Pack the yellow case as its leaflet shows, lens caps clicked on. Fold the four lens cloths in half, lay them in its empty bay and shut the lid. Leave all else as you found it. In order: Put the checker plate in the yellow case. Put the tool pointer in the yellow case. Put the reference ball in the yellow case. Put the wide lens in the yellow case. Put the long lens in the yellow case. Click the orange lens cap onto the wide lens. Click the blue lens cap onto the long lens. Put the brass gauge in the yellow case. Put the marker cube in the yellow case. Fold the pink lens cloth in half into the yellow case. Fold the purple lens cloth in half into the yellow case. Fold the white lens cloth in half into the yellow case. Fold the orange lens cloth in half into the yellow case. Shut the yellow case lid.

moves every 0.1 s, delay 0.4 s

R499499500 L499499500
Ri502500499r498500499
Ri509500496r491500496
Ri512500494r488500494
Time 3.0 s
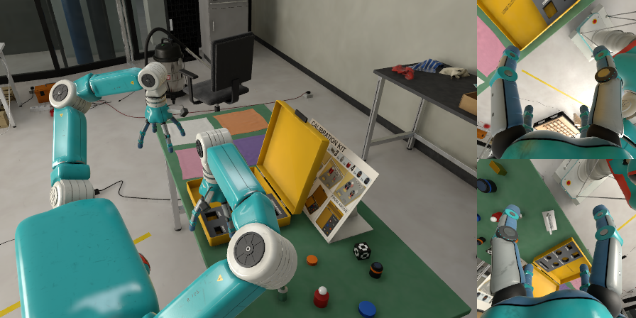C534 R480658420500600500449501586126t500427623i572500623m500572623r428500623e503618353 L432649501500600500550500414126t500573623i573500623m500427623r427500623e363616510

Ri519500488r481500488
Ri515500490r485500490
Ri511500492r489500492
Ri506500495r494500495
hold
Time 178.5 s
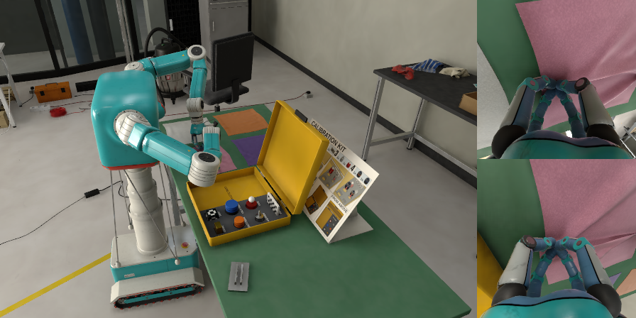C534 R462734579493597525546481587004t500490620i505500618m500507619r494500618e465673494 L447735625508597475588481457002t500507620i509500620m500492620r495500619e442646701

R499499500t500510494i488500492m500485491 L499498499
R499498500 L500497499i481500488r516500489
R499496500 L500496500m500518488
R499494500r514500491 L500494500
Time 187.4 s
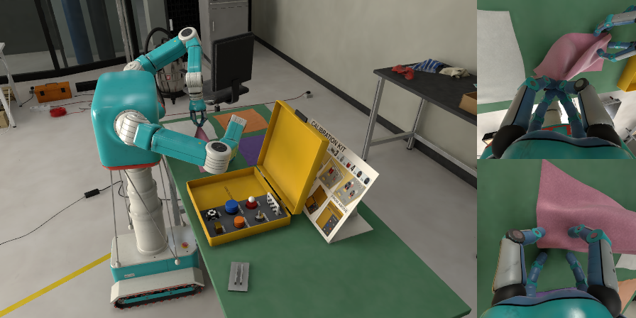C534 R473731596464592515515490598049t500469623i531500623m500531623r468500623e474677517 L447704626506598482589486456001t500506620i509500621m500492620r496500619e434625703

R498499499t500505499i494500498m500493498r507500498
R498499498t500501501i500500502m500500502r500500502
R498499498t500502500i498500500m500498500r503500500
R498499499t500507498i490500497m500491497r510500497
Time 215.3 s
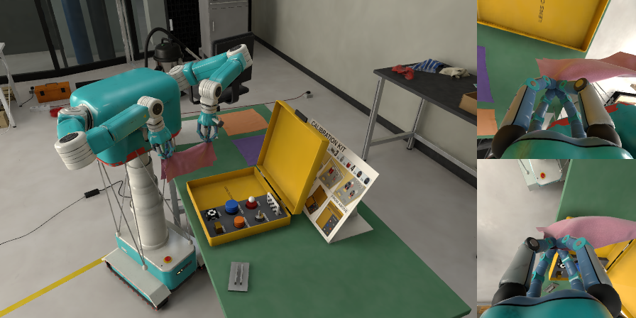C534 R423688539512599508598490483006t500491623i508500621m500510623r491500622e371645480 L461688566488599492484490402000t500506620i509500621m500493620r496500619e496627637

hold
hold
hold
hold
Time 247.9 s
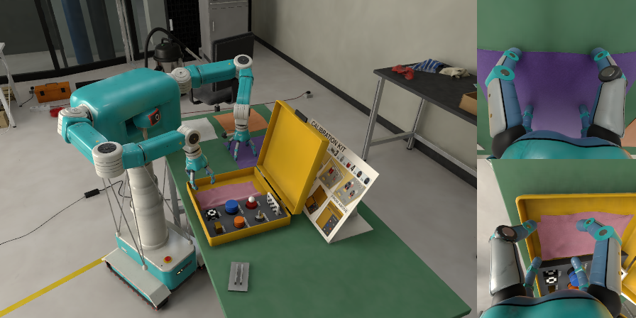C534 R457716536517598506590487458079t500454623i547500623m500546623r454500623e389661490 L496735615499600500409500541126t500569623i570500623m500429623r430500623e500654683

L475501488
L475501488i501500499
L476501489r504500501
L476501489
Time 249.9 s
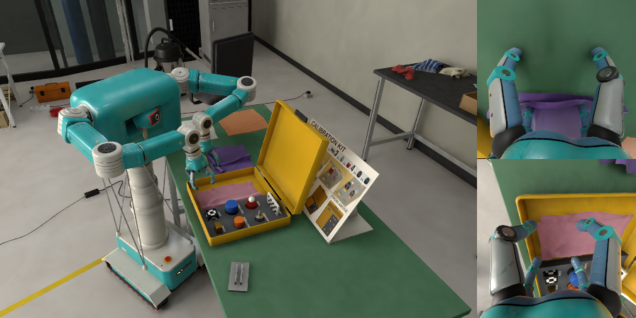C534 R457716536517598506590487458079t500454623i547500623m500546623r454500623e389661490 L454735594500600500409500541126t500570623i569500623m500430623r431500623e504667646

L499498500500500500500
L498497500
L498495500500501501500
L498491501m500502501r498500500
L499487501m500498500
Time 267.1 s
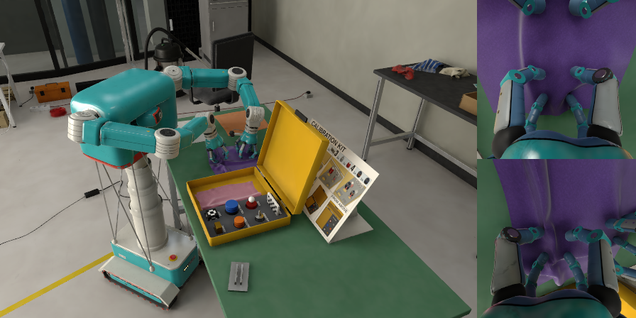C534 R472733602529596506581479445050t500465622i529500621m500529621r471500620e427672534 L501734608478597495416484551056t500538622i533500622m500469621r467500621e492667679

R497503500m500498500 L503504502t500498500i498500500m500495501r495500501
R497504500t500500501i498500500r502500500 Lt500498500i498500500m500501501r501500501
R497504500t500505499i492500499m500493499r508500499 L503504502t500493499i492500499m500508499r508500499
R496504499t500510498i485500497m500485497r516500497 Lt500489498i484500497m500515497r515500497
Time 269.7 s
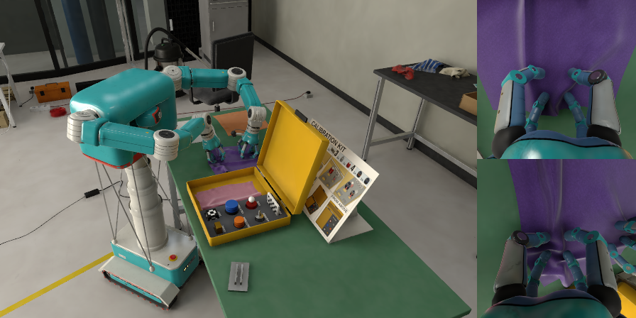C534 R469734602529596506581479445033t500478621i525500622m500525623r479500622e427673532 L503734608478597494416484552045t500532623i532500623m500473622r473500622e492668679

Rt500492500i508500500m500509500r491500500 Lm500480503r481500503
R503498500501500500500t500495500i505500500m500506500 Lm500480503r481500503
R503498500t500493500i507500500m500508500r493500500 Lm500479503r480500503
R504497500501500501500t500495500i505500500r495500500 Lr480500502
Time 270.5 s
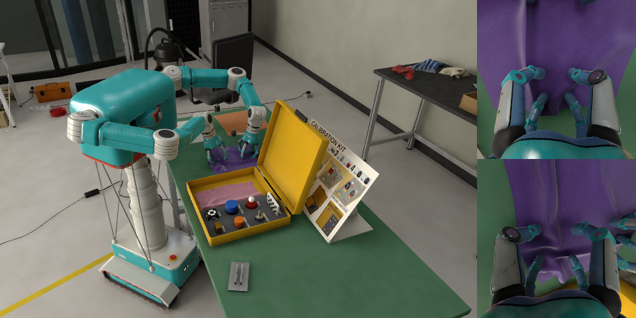C534 R470732601529595507581480445064t500461623i538500623m500538623r462500623e427672531 L503734608478597494416484552047t500532623i532500623m500471623r471500623e492667679

R504499500501500501500t500496500i505500500
R503498501t500495500i506500500m500506500r494500500
R503498501501500500500t500496500
R503498501t500495500i505500500m500506500r494500500
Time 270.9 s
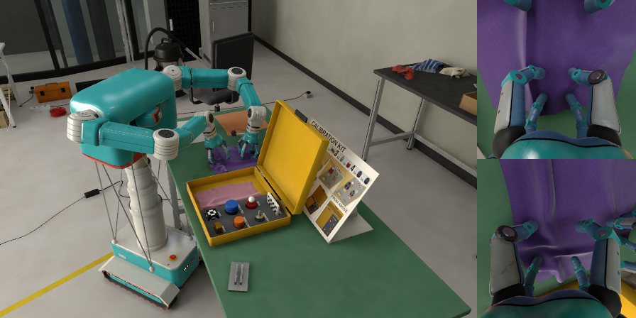C534 R472731602528596508581481445076t500455623i545500623m500545623r455500623e427672531 L503734608479597494416485552050t500532623i532500623m500469623r468500623e492667679

R503499500501500500500t500496500i504500500r496500500
R503500500
R503503500
R502504500
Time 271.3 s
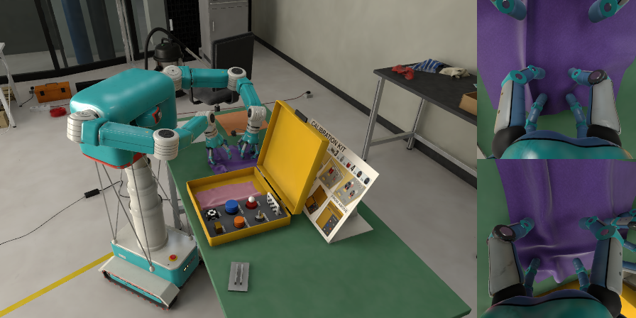C534 R473730602528596510581482445088t500449623i551500623m500551624r449500623e427672531 L503734608479597494416485552050t500532623i532500623m500468623r468500623e492667679

hold
R501501500
Lr483500502
hold
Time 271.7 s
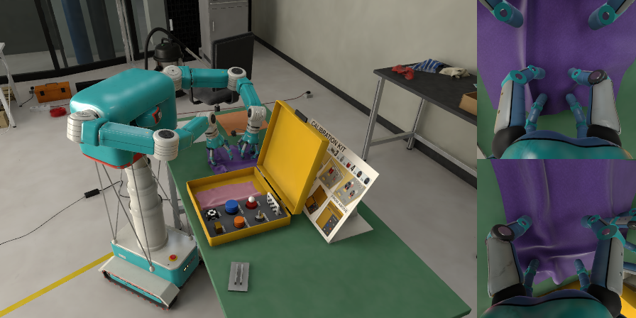C534 R474731602528595510581482444096t500445623i554500623m500555624r446500623e427672531 L503734608479598494416485552050t500532623i532500623m500468623r468500623e492667679

L502506503
L503505503503500501500
R501501500 L503504502504500501500m500481502
R501502500501500500500 L503503502r485500502
Lm500482502r488500502
Lm500483502r491500501
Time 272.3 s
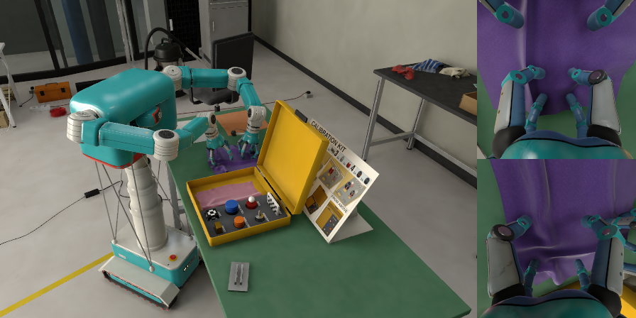C534 R474731602528596510581482444096t500445623i554500623m500555624r446500623e427673532 L503734608479598494416485552051t500532623i532500623m500468623r468500623e492667679

R501501501 L503503503t500498500i498500500m500498501r502500500
R501501503 L503503504m500503500r506500499
R500501504501500499500 L503503504t500497500i497500500m500506500r508500499
R499501505 L502503505r507500499
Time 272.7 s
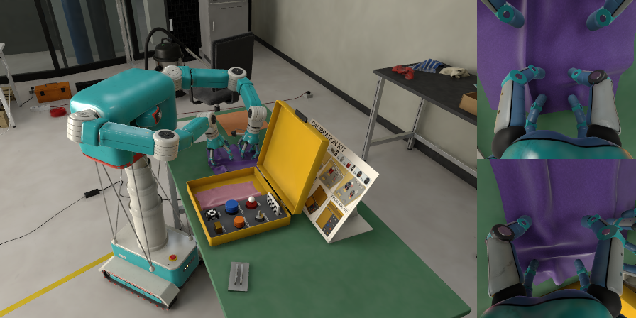C534 R474732602528596510581483444096t500445623i554500623m500555624r446500623e427673531 L503733608478598497416483552053t500532623i532500623m500466624r462500625e492667677

R498501506502500498500 L501502505t500496500i496500500m500505500r507500499
R497501507r503500501 L501502505t500498499i498500499m500502499r503500499
R497502507 L501502505t500494498i492500498m500508498r508500498
R497502507502500499500r506500501 Lt500488495i484500494m500516494r516500494
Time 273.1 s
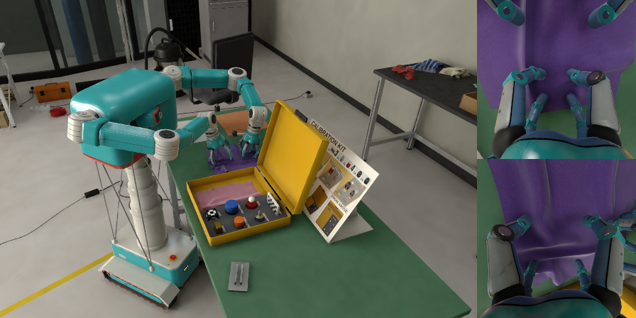C534 R474731602528595510581482444096t500445623i554500623m500555624r443500623e427673532 L504734608478598497416483552046t500529623i529500623m500470623r468500624e492667677

R497501507 L500501504t500497501i497500501m500503501r504500501
R496501508503501499500r508500502 L500500503t500503502i503500502m500497502r498500502
R497501507r509500502 L500500503t500498500i496500499m500504499r505500499
R497501507r509500502 L500501503t500487494i483500492m500515493r516500492
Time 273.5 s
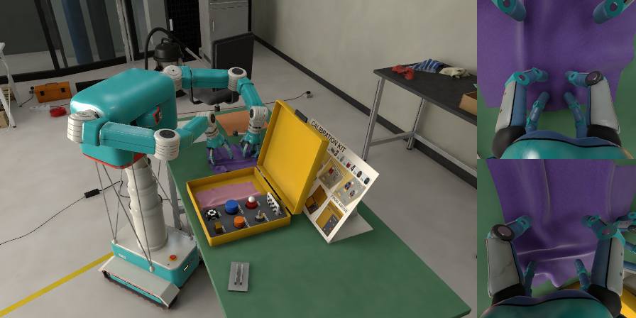C534 R474731604529595510581481445096t500445623i554500623m500555624r441500622e427673533 L505734609478598497416483551035t500524622i524500622m500475622r475500622e492667678

R497501507502500498500r510500502 L501502503t500484492i478500488m500520490r521500489
R497501507503500498500r510500501 L501501502t500488494i483500491r516500492
R497501507r511500501 L500500502t500494498i490500496m500511496
R498501507503501499500 L500501502
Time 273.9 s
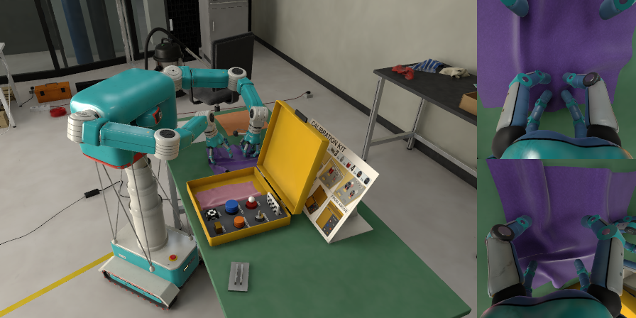C534 R473731605530595511581481444096t500445623i554500623m500555624r442500623e427673534 L505735610478597497416482551024t500520622i518500621m500482620r482500621e492667678

R498501507r509500501 L500502503t500494497i490500495m500511494r511500494
R497500507502500498500 L500502503t500493497i489500494m500512493r512500494
R498500506r506500501 L499502503m500513493r513500493
Rr504500500 Lt500492496
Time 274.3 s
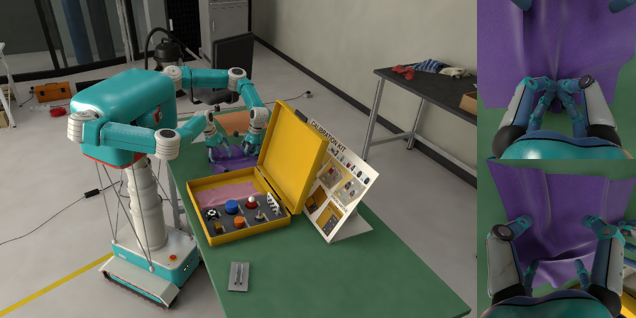C534 R473731607532594512581480444096t500445623i554500623m500555624r446500623e427673534 L505736611478597497416482551006t500510618i507500617m500491618r491500617e492668679

Rr502500500 Li488500493
R499501502r501500500 Lr514500493
Rr499500500
R499500502 Lt500494497i492500495m500510495r510500495
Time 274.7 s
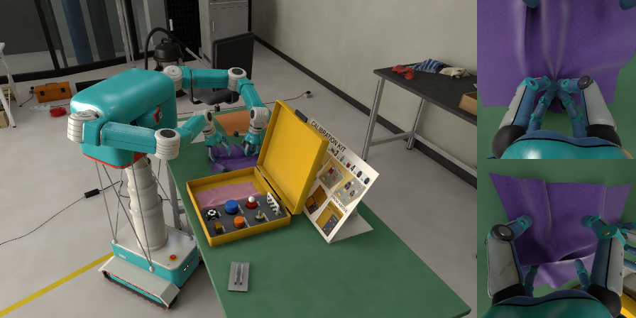C534 R472731609533593514580480444096t500445623i554500623m500555624r450500624e427674535 L506736611478598497416483551005t500510619i507500618m500491618r491500618e492668679

Rr498500500 Lt500497500i496500499m500506498r506500498
R499499502500501500500m500499500r497500500 L499501502t500498499m500505498r505500498
R499499501499501499500r497500500 L499500502t500501501i501500501m500500501r500500501
R499499501t500502500i499500500 L499500502t500508502i510500503m500492503r492500503
R498499500499500500500 L499499502t500511503i514500504m500488504r488500504
Rr501500500 L499499501t500511503i514500504m500485504r486500504
R498499499t500507500i491500500m500491500r510500500 L500498500501500501500m500484504r484500504
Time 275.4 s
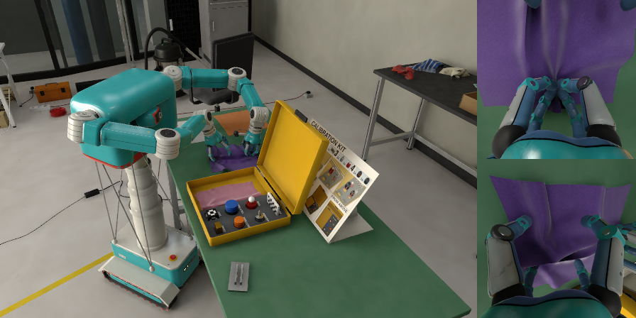C534 R472731610534593513580479443096t500445623i554500623m500554624r449500623e427674536 L505736611478598497416483551006t500510620i507500619m500491619r491500619e492668679

Rt500505500i495500500m500496500r503500500 L500498500t500505500i507500501m500482504r483500503
R499500498t500503500m500496500 L499499500m500483503r484500502
R498500499t500502500i495500500m500495500r505500500 L499499500t500504500i505500500m500482503r484500502
R498500499499501501500t500498500i499500500m500499500r501500500 L499499499m500483503r486500502
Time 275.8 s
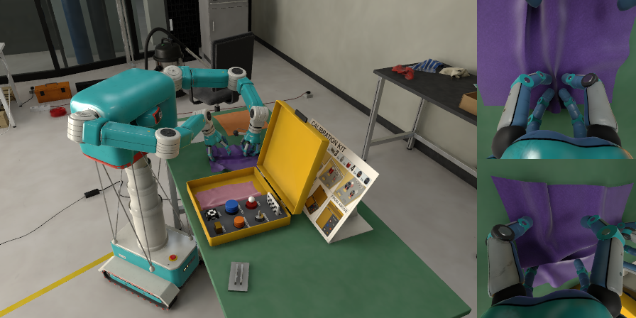C534 R471731610534593512580478444093t500447623i554500623m500554623r449500623e427673536 L505735611478597497416482551023t500521623i520500623m500485621r484500621e492667680

R498500498t500502500i496500500m500496500r503500500 L499499499501500500500t500504500i504500500m500482502r487500501
R498500499t500504500 L499499499m500483502
R498500499i495500500m500496500r503500500 L499499499t500504500i504500500m500483501r491500500
R498500499500500501500t500505500m500496500 L499499498m500484501r495500500
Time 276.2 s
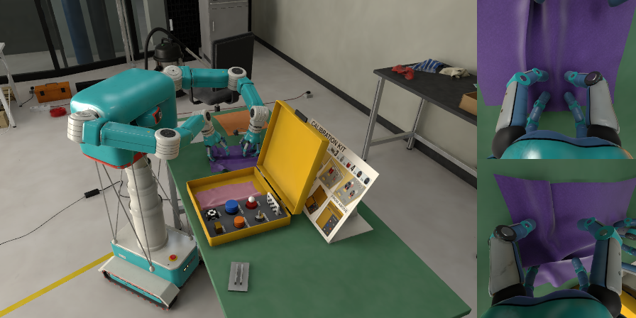C534 R471731609534593512580478444083t500452623i548500623m500548624r453500623e427674535 L505734611477597498416481551036t500525623i525500623m500476622r473500622e492667679

R498500498t500505500i495500500m500495500r504500500 L499498498501499501500t500504500i504500500m500484501r501500500
R498500498t500502500i499500500m500499500r501500500 L499498498r505500500
R497500498t500506499i491500498m500491498r510500498 L499498498t500504500i504500500m500486501
R497500499t500502500i498500500m500498500r502500500 L498498499m500488501
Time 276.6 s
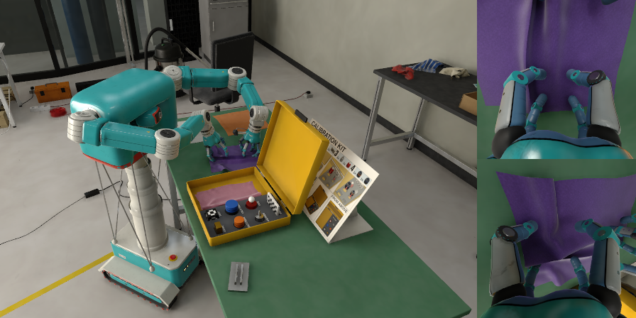C534 R470732608533594511579479443075t500455623i543500623m500544624r457500623e427674535 L504734611477597499416481551050t500530623i530500623m500467622r461500623e492667678

R498500499500500501500t500505500i495500500m500495500r504500500 L498498498t500503500i504500500m500489501r500500499
R498500499t500502500r502500500 L498499498r499500500
R498499499t500506499i490500498m500490498r510500498 L497499498t500503500i503500500r497500500
R497500498t500505500i496500500m500496500r504500500 Lm500494501
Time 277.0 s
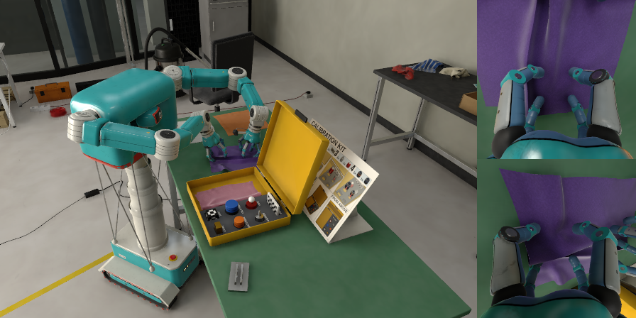C534 R469732607532594511580479443064t500461623i538500623m500538623r463500623e427674534 L504733610476597500416480550062t500534623i534500623m500459623r464500623e492667678

R498500498499500501500t500504499i495500499m500494499r505500499 L497499498t500503500i503500500m500494500r497500500
R498500498t500500501i501500501m500500501r499500501 L496499498m500495500
R498499499t500504501i497500501m500496501r503500501 L496499498t500503500i504500500m500495500r497500500
R497499498500501500500i497500501 L497499499t500503500m500497500
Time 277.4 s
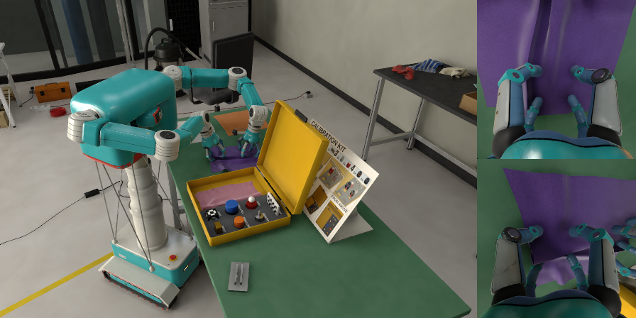C534 R468732607531594511580480443057t500464623i534500623m500534623r466500622e427674533 L504733610477597500416480550068t500537623i537500623m500456623r463500623e492666678

Rt500505500i496500500m500495500r504500500 L497499498t500504500i504500500m500497500r496500500
R498500499500501501500t500503499i497500499m500496499 L497499499m500499500r497500500
R497500499t500507498i490500497m500490497r509500497 L497499499t500503500i503500500m500498500r496500500
R497500499t500505500i496500500m500496500r504500500 L497499499m500499500
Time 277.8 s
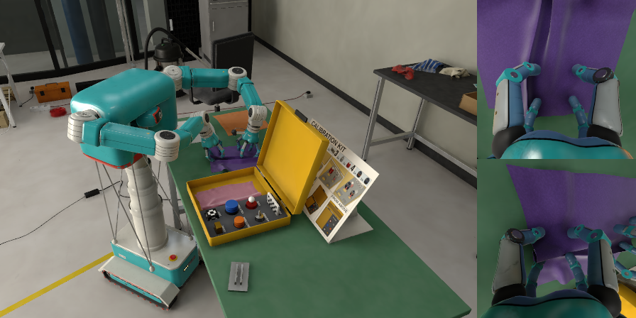C534 R468733606531595510580480443047t500469623i530500623m500530623r470500623e427674533 L503732609477597500416480550075t500540623i540500623m500452623r460500623e492666677

R498499498499500500500i497500501m500497501r503500501 L497499499m500501500
R498499498499501501500t500503501i498500501m500499501r502500501
R497499499t500504501i497500501m500496501r504500501 Lm500502500
R497500499500501500500t500504500i496500500r504500500 L499500500m500503500
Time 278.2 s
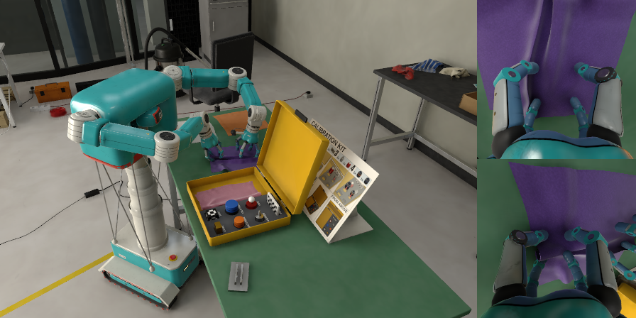C534 R467733605530595510579481442034t500476622i524500622m500523622r476500622e427675532 L502732609477597500416480550080t500544623i543500623m500451623r456500623e492666677

R498500499499501500500t500507497i491500496m500490496r509500496 Lm500504500
R498500499499502501500t500513494i481500491m500480490r519500491 L498500500m500504501
R497499499499502501500t500516491i477500487m500476486r523500487 L498500501m500504501
R497499499499502500500t500512494i483500491m500483490r517500491 Lm500505501
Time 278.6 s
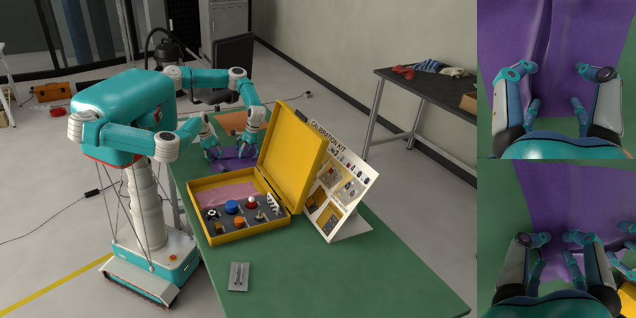C534 R466733605529595509579481441029t500479623i522500623m500521623r479500623e427675532 L501732609476597500416480550080t500544623i544500623m500451623r455500623e492666677

R497499499i490500495 L499501501m500505500
R497500499499501500500r515500492 Lm500505500
R498500498499502501500t500509495m500485491 L499502501m500505500
R497500499i491500495r516500491
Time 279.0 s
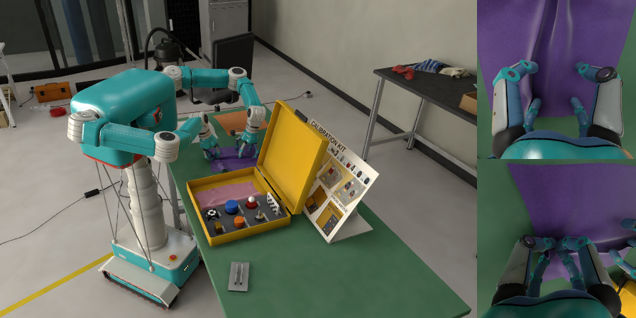C534 R465734604528596507577481440005t500490619i505500616m500509619r490500619e427675532 L501732608477597499416480550079t500545623i544500623m500453623r455500623e492666677

R497500499499502501500m500485491r517500491
R497500498t500509495 L498502501
Ri491500494m500485491
R498500499500501500500t500510495i490500494r518500490
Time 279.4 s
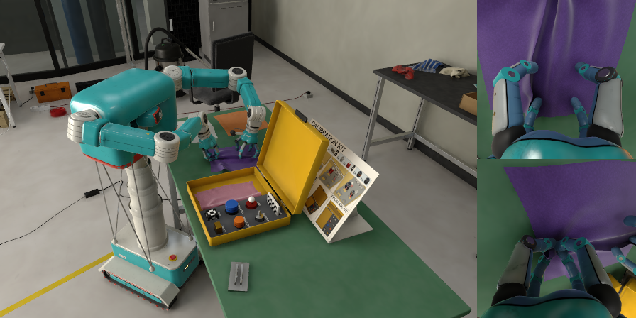C534 R465734603528596505576481438004t500491619i504500617m500508619r489500619e427675532 L501733608477597499416480550076t500545623i544500623m500455623r455500623e492667677

Rm500484490
Rt500510494r519500489
Ri489500493m500483489
Rt500511494 L498502502m500502501
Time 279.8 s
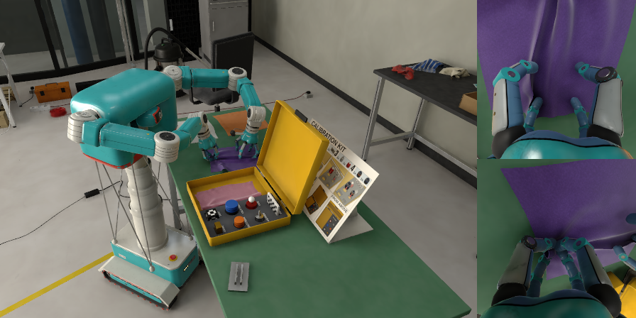C534 R464734603528596504575481437003t500491620i504500617m500508619r489500620e427675532 L501733608477597499416481550075t500545623i544500623m500456623r455500623e492667677

L498501504
L497501505
Rr520500488 L498502506
Rt500511493 L498502506m500502500
L498502507
L498502507
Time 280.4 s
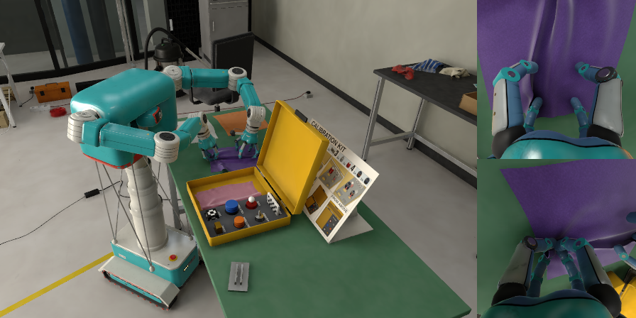C534 R464734603528596504575481436003t500491620i504500617m500508620r489500621e427675532 L501733608477597499416481550076t500545623i544500623m500456623r455500623e492667677

L498502507
L499501507
L499501507m500503501
L498502507m500503501
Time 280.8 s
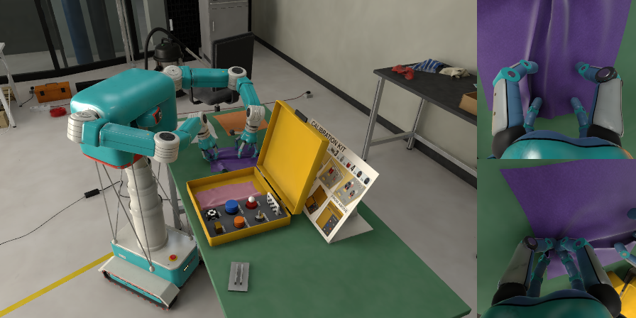C534 R464734603528596504575481436003t500491621i504500618m500508620r489500621e427675532 L501733610477597499416481551076t500545623i544500623m500455623r455500623e492666679

L498502506
L498502507
L498502508m500504500
hold
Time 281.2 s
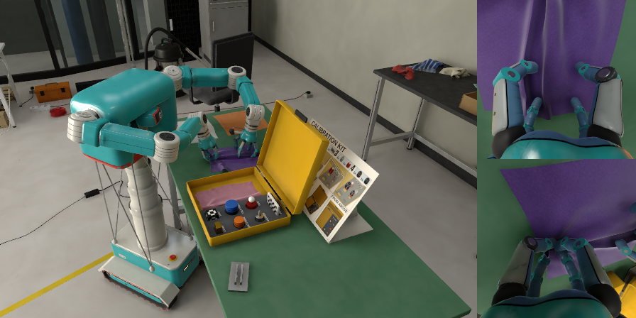C534 R464734603528596504575481436003t500491620i504500618m500508620r489500621e427675532 L500733612477597499416481551076t500545623i544500623m500455623r455500623e492666681

L499502505
Lm500504500
hold
hold
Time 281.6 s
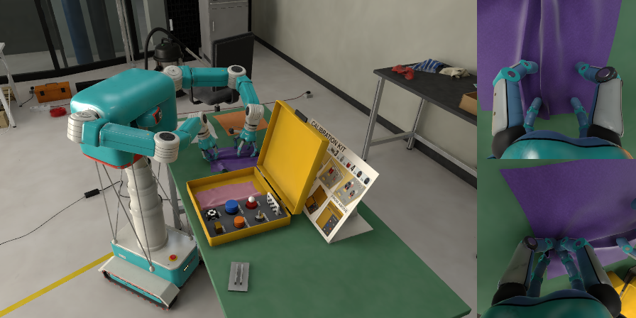C534 R464734603528596504575481436003t500491620i504500618m500508620r489500621e427675532 L500733613477597499416481551077t500545623i544500623m500454623r455500623e491666682

L499498502501500500500
L499496502502500501500
L500492501502500501500
L500490499502500501500m500499500
L501490495m500498500
L502493492m500497500
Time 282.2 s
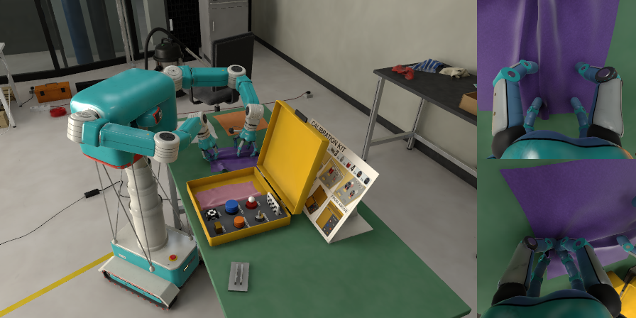C534 R464734603528596504575481436003t500491620i504500618m500508620r489500621e427675532 L500733614477597499416481551076t500545623i544500623m500455623r455500623e491666683

L503496490m500498500
L503498490
L502500490
L502501490
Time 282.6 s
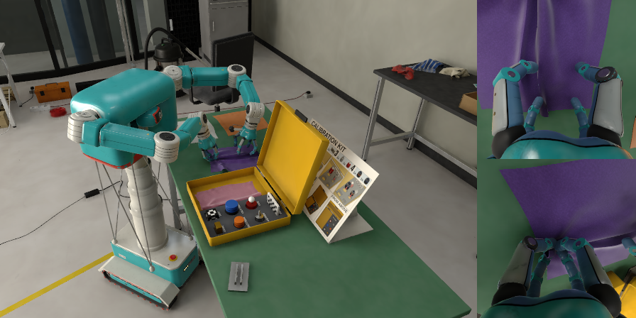C534 R464734603528596504575481436003t500491620i504500618m500508620r489500621e427675532 L500730613476597502416478550074t500545623i544500623m500457623r455500623e492664681

L501505493
L501508497
L500508500
L499505500
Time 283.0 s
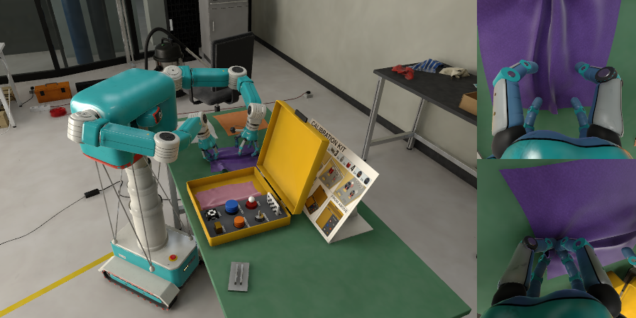C534 R464734603528596504575481436003t500491620i504500618m500508620r489500621e427675532 L501729609476597502416478550076t500545623i544500623m500456623r455500623e492665677

hold
hold
hold
hold
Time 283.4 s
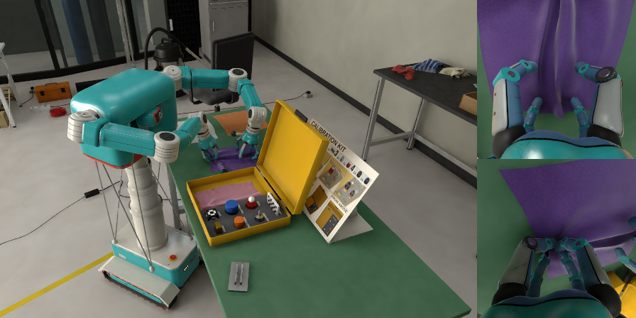C534 R464734603528596504575481436003t500491620i504500618m500508620r489500621e427675532 L502732607476597502416478550076t500545623i544500623m500456623r455500623e493667674

L499501501m500498501
hold
L498502502
L498502504
L497501505m500497501
L497502506
L498502507
